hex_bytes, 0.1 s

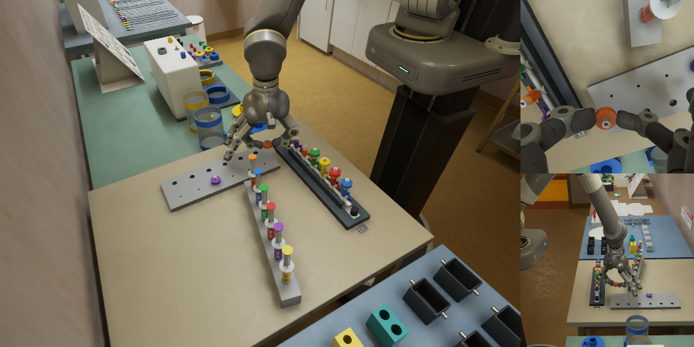R -1 521 630, -1 100 0, -100 -1 -6, 22, tips 0 -25 157, 30 106 171, 0 20 159, -30 106 170. Base. Camera 599, -3 70 71, 100 4 0

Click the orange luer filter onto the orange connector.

815722788800800800F4C8008008008007ED80A8008008008007E380D800800800
